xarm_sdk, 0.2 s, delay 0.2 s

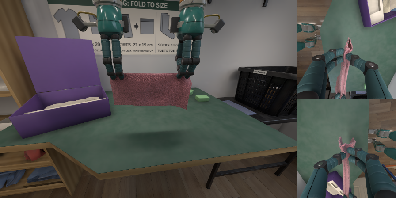R 512 -101 215, 5 0 -100, -100 -6 -5, 1, tips 0 -9 145, 12 9 146, -12 10 145. L 508 91 216, 5 0 -100, 99 9 5, 3, tips 0 6 144, 12 -13 146, -12 -13 147. Base. Head 0 24. Camera 200 0 269, 91 0 -41, 0 -100 0
right.set_servo_cartesian([512.0, -100.9, 214.8, -177.4, 0.1, -86.5])
right.set_gripper_position(8)
right.move_thumb(0.0, -8.8, 144.7)
right.move_index(11.5, 8.9, 145.6)
right.move_middle(-11.5, 10.0, 145.4)
left.set_servo_cartesian([507.7, 90.5, 216.0, 177.0, 0.3, 95.0])
left.set_gripper_position(18)
left.move_thumb(0.0, 6.4, 144.0)
left.move_index(11.5, -13.4, 146.3)
left.move_middle(-11.5, -13.2, 146.5)
base.move(0.0, 0.0, 0.0)
head.move(0.0, 24.1)

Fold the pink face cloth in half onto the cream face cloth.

right.set_servo_cartesian([505.4, -102.5, 221.1, -176.0, 0.0, -90.3])
right.set_gripper_position(0)
right.move_thumb(0.0, 12.7, 132.8)
right.move_index(11.5, -7.5, 138.0)
right.move_middle(-11.5, -5.8, 138.5)
left.set_servo_cartesian([513.7, 90.2, 222.7, 175.6, 0.2, 90.9])
left.set_gripper_position(1)
left.move_thumb(0.0, -13.5, 132.0)
left.move_index(11.5, 4.4, 138.7)
left.move_middle(-11.5, 5.2, 138.1)
